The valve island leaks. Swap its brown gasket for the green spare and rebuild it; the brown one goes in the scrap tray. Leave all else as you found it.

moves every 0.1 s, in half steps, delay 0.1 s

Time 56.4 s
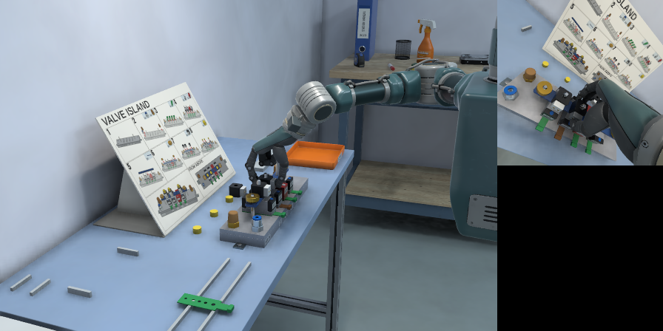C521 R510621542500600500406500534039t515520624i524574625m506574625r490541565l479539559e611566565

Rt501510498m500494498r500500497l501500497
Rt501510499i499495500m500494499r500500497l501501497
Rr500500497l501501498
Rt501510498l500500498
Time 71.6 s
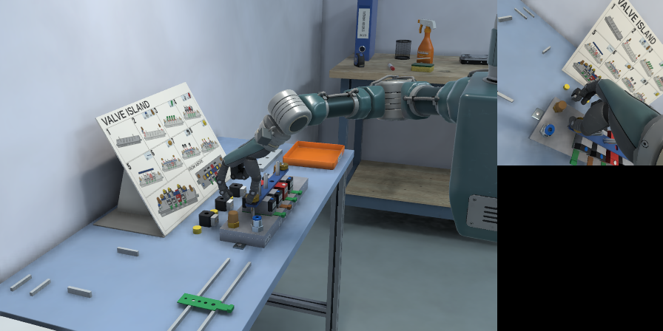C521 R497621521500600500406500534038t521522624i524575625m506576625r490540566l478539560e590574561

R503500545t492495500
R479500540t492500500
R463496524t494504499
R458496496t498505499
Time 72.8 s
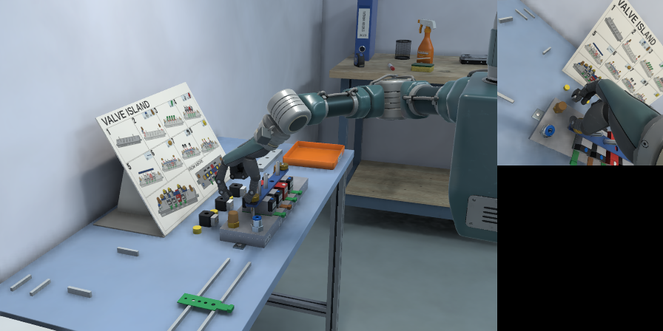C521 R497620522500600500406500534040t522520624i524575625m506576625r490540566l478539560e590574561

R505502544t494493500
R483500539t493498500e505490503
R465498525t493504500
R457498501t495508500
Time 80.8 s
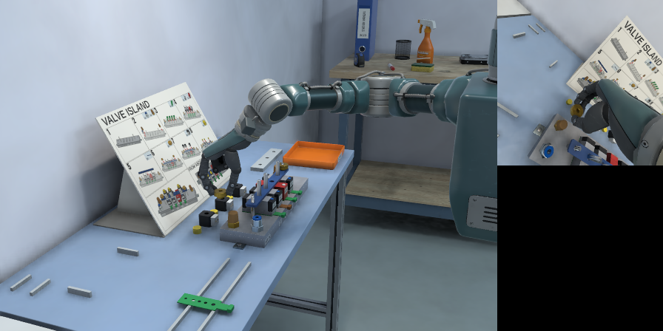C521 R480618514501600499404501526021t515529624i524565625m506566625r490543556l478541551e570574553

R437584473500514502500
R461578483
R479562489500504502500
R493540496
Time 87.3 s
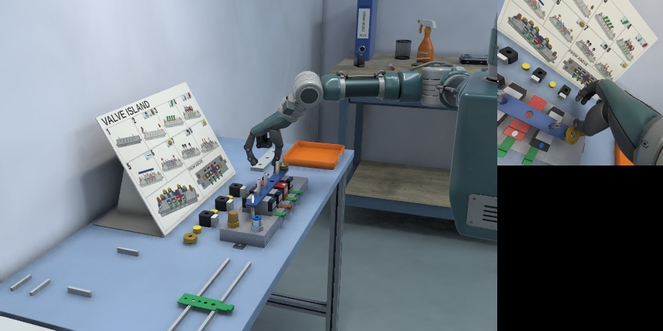C521 R510620573500600500406500534033t513527623i524575625m507576626r490540566l478539560e617568565

R545502499t504491501
R540500521t501492501
R522500536t498493501
R503500543t495495500
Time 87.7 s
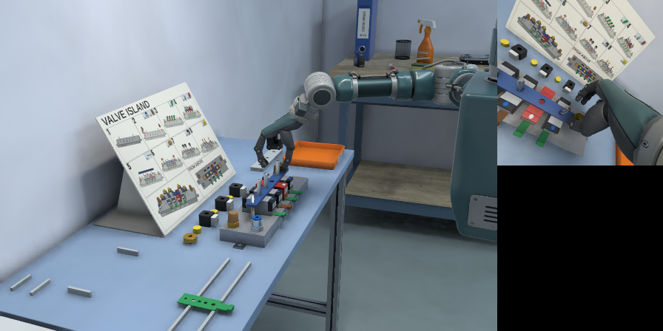C521 R517621575500600500406500534042t521517624i524575625m507576626r490540566l478539560e624567565

R478500535t494500500
R462498520t494504500
R458496496t496508500
R462496475t500511500
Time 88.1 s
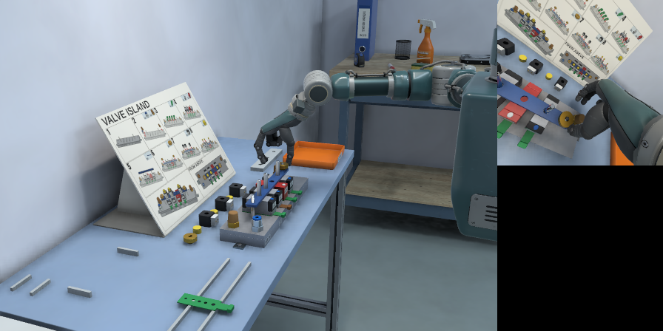C521 R514621581500600500406501534050t512510625i524575625m507576626r490540566l478539560e618568565

R479496458t504510500
R497498449t509508500
R521498455t511501500
R539500474t509496501
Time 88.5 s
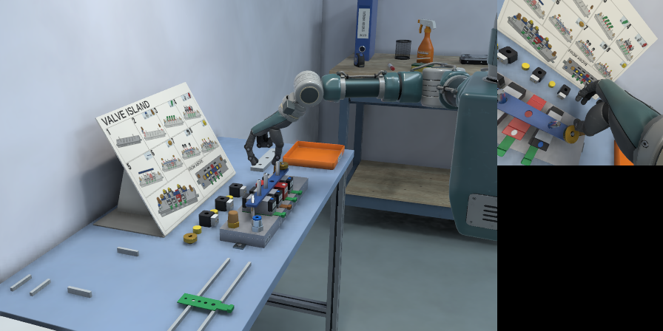C521 R510621573500600500406500533035t514525624i524575625m507576626r490540566l478539560e617568565

R544500501t504495501
R538502519t500493501
R519498534t497494500e518488499
R501498543t493495500
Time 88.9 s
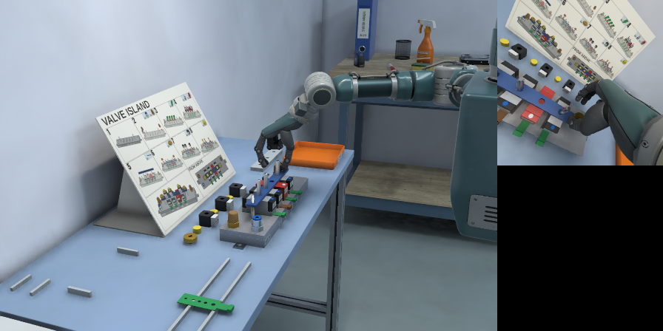C521 R517621574500600500406500534040t523519624i524575625m507576626r490540566l478539560e623567565

R478498537t492499500
R462498520t492505500
R456496497t496507500
R461496475t499509500
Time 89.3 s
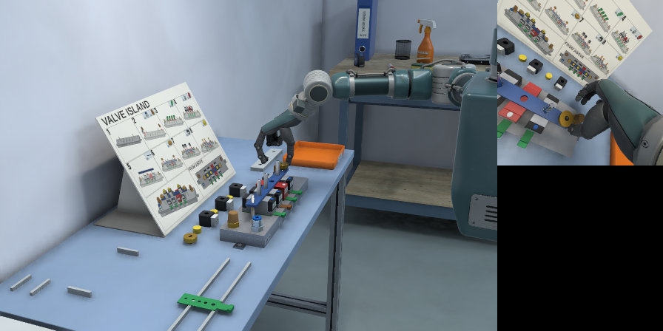C521 R512621581500600500406500534046t510514624i524575625m507576626r490540566l478539560e618567565

R479496458t503507500
R500496451t507504500
R521498455t509499500
R538500472t508494501
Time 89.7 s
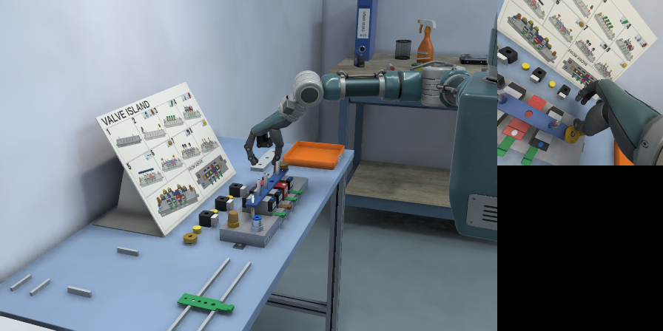C521 R510620574500600500406500534034t511526623i524575625m507576626r490540566l478539560e617568565

R545502499t505491501
R538500521t501490501
R519500534t498493501
R500498541t494495501
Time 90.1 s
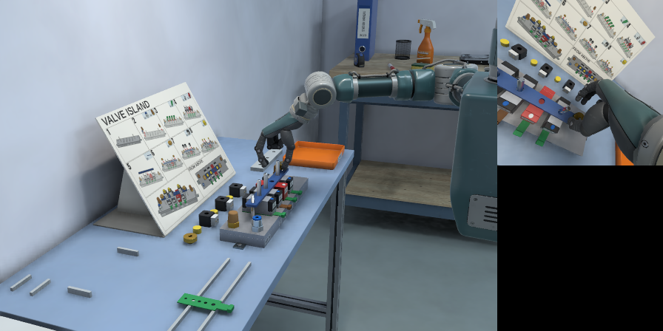C521 R518620576500600500406500534044t522515624i524575625m507576626r490540566l478539560e623567565

R478498535t493499500
R462498520t493504500
R456498497t496507499
R461496475t499510499
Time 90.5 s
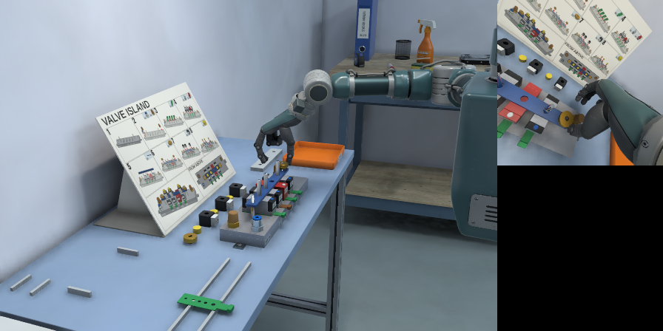C521 R513621581501600500406501534049t510511624i524575625m507576626r490540566l478539560e618568565

R479494458t504510500
R497496449t508508500
R519498454t511501501
R538500470t510495502
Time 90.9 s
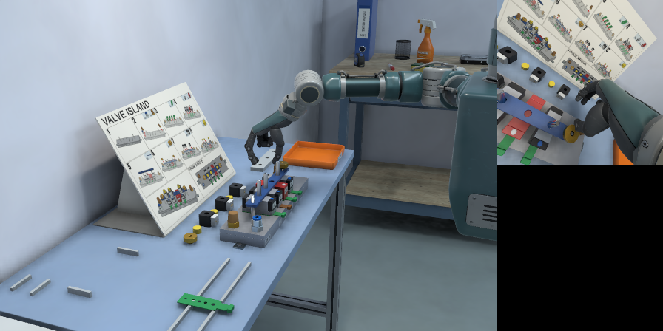C521 R510620574500600500406500533033t511527623i524575625m507576626r490540566l478539560e617568565

R545500499t506492502
R541500516t502493501
R534500512t498493501
R529498501t495494500
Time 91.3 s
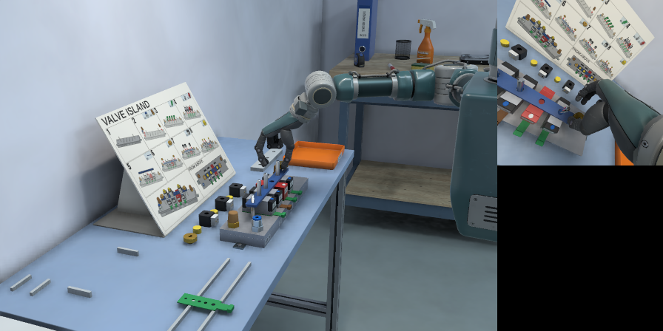C521 R519620574500600500406500534041t520519625i524575625m507576626r490540566l478539560e625567565

R516498492t495498500
R504498493t496501500
hold
Rt499502500
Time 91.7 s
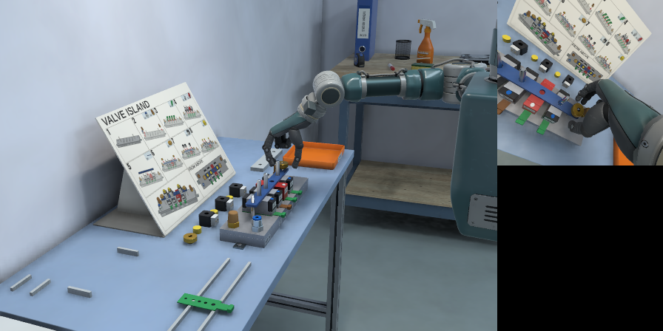C521 R521620574500600500406500534043t515517625i524575625m507576626r490540566l478539560e627566564

R501498498
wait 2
R490498502
R480500509e480498503
R479500522
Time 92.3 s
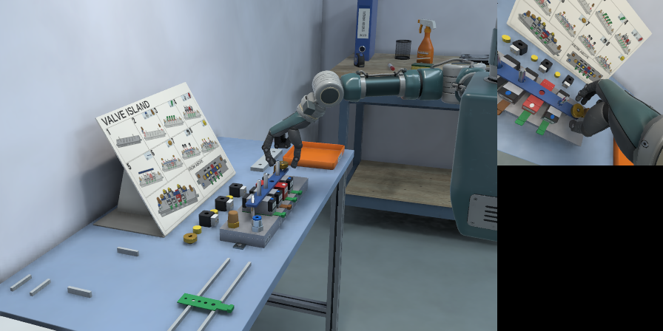C521 R520620575500600500406500534042t515518625i524575625m507576626r490540566l478539560e625566565

R484498533
R477498533t499504499
R464498520t499507499
R458496496t500508499
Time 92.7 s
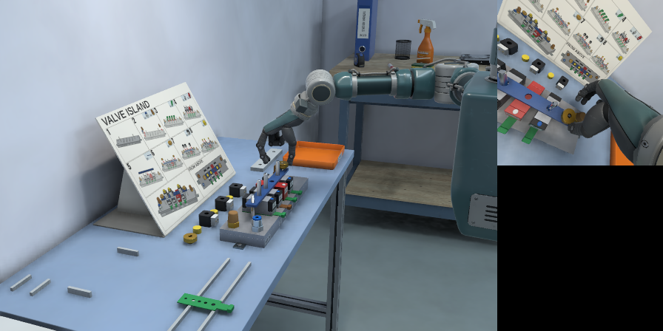C521 R515620581501600500406501534046t513514625i524575625m507576626r490540566l478539560e619567565

R460496473t502508499
R479496458t504507500
R502498450t506503500
R525498461t503499501
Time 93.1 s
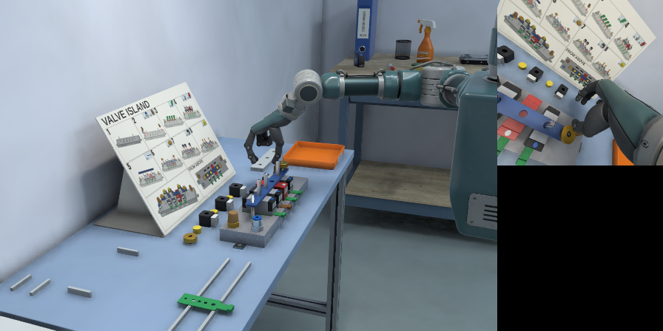C521 R509620575500600500406500534036t515524624i524575625m507576626r490540566l478539560e615568565

R540500477t502496501
R542500502t499495501
R538502519t497492501
R519498534t495494500
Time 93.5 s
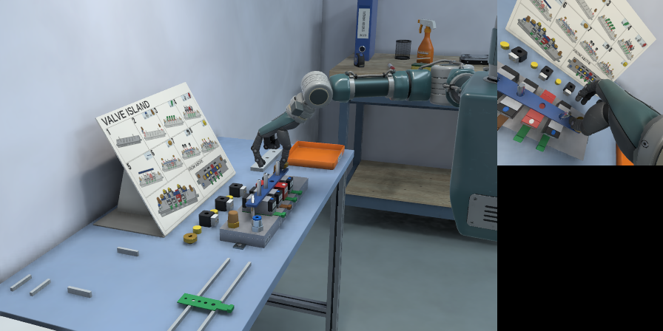C521 R516620573500600500406500534039t520521625i524575625m507576626r490540566l478539560e623567565

R501498545t493496500
R478498537t493501499
R462498520t495505499
R459498494t498505499
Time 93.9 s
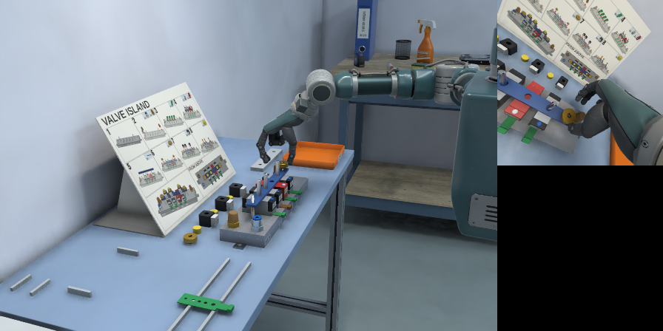C521 R515620581500600500406500534047t512513624i524575625m507576626r490540566l478539560e619568565

R464496474t501505500
R481496459t503504500e488494501
R500498452t506502501e504492501
R525498461t506498501
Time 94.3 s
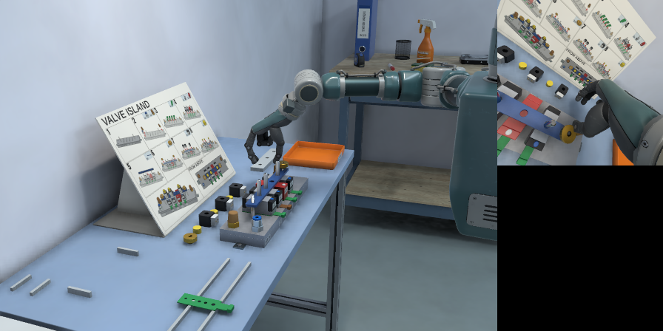C521 R509620575500600500406500534036t512523623i524575625m507576626r490540566l478539560e615567565

R540500477t504495501
R544500501t502495501
R539500517t500495500
R534498512t497497500
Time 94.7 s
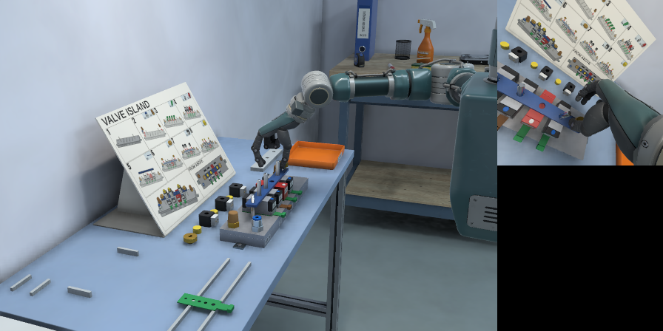C521 R516620573500600500406500534042t519518625i524575625m507576626r490540566l478539560e623566565

R529496499
R516496492t498501500
R507498494
hold
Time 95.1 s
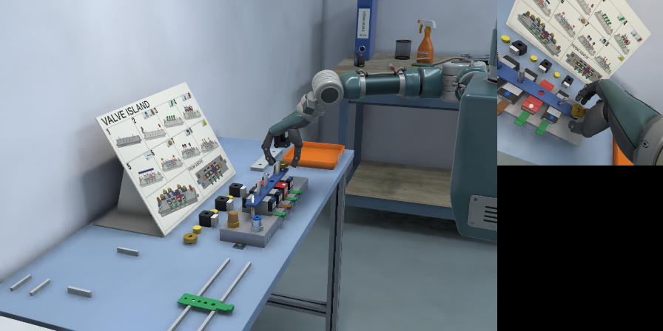C521 R521620574500600500406500534042t515517625i524575625m507576626r490540566l478539560e627565565

Rt500506500i499495500m500494500
hold
Rt500505500
Rt500503499m500498499
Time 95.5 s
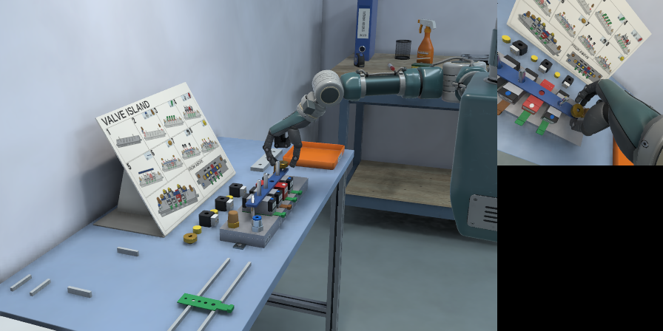C521 R521620574500600500406500534032t515523625i523570625m507570626r490540566l478539560e627565565

Rt500508498i500496499m500496498r500500498l500500498
Rt500501500i500499500m500499500r500501500l501500500
Rt500504500i500498500m500497500r500500499l501500499
Rt499496501i500497501m500497501r500500501l500500501
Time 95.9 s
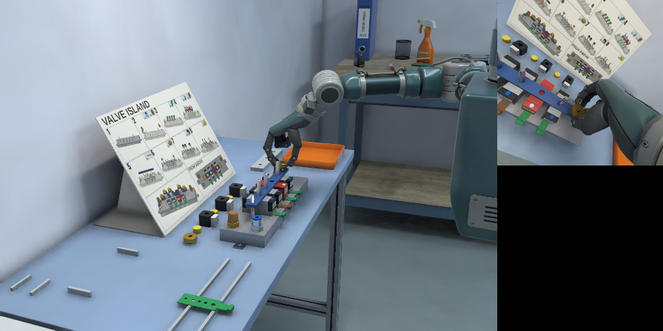C521 R521620574500600500406500534026t515526624i523568625m507568625r490540565l479539559e627565565

Ri500496500m500496500
Ri500495500m500501500
Rt500502500i500498500m500499500
Rt501508499i500497499m500496499r500500499l501500499
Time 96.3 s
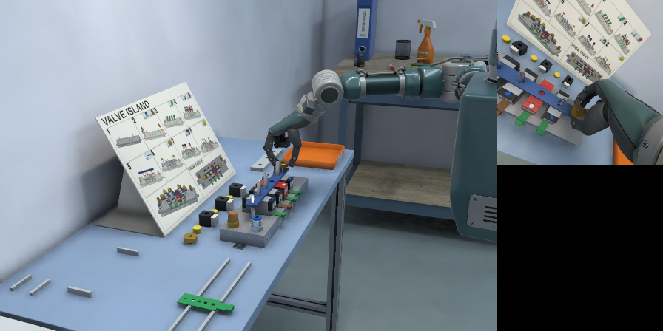C521 R521620574500600500406500534026t515525624i524565626m507567626r490540566l478539560e627565565

Rt501513497i499494498m499493498r500500497l501500497
Rt501514496i499493497m499493497
Rt500510497i499494498r500500497l501500497
Rt500510498i499493499m500493498r500500497l501501497
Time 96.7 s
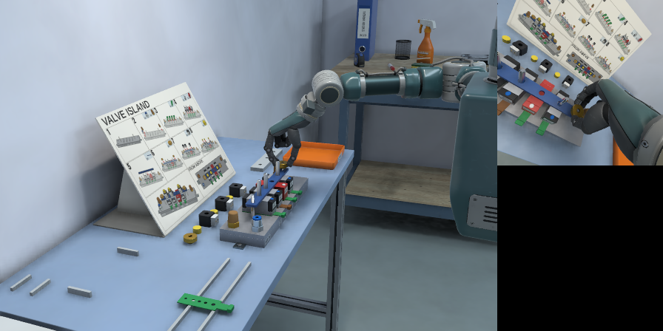C521 R521620574500600500406500534021t515528624i524564625m506566625r490540562l479539556e627565565

R501498498500492500500i499493499
R501496498500478500500t500511498r500500497l500500498
R501494498500466500500t501512497i499493498r500501497l500500498
R501492498502462500500m500492497l500500498
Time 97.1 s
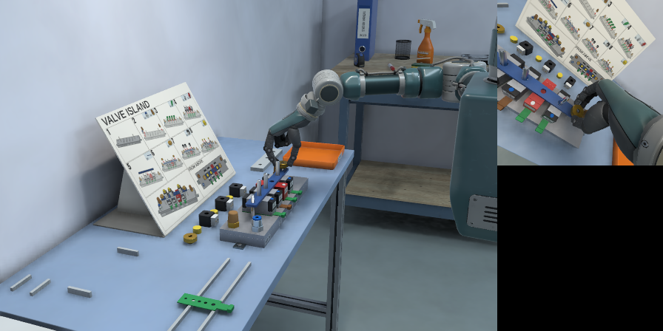C521 R521619574500600500402500521021t515528624i524564626m506566626r490540559l479540554e627565565

R501488498502470501500r500501498l500501498
R501482498500490502500
R501480498500506500500
R501480498500516500500t500513496r499501499l500501499
